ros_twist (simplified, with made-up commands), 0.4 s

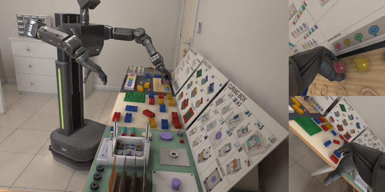R 519 -485 167, 0 0 -100, 87 49 0, 81, tips 13 -10 103, 18 89 104, 3 90 105, -11 90 102, -24 88 86. L 663 171 23, 0 0 -100, -62 -79 0, 31, tips 12 -9 105, 12 -69 105, 5 -36 63, -8 -34 56, -18 -33 50. Base. Camera 1171 -1316 515, -39 85 -36, 90 44 8

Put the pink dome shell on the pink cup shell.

right_twist: {linear: {x: 0.000, y: 0.000, z: 0.000}, angular: {x: 0.00, y: 0.00, z: 0.00}}
right_gripper: {position: 0.081}
right_thumb: {thumb_x: 0.000, thumb_y: 0.000, thumb_z: 0.000}
right_index: {index_x: 0.000, index_y: 0.000, index_z: 0.000}
right_middle: {middle_x: 0.000, middle_y: 0.000, middle_z: 0.000}
right_ring: {ring_x: 0.000, ring_y: 0.000, ring_z: 0.000}
right_little: {little_x: 0.000, little_y: 0.000, little_z: 0.000}
left_twist: {linear: {x: 0.000, y: 0.000, z: 0.000}, angular: {x: 0.00, y: 0.00, z: 0.00}}
left_gripper: {position: 0.023}
left_thumb: {thumb_x: 0.000, thumb_y: -0.014, thumb_z: 0.000}
left_index: {index_x: 0.000, index_y: 0.012, index_z: 0.000}
left_middle: {middle_x: 0.000, middle_y: 0.000, middle_z: 0.000}
left_ring: {ring_x: 0.000, ring_y: 0.000, ring_z: 0.000}
left_little: {little_x: 0.000, little_y: 0.000, little_z: 0.000}
cmd_vel: {linear: {x: 0.000, y: 0.000}, angular: {z: 0.000}}
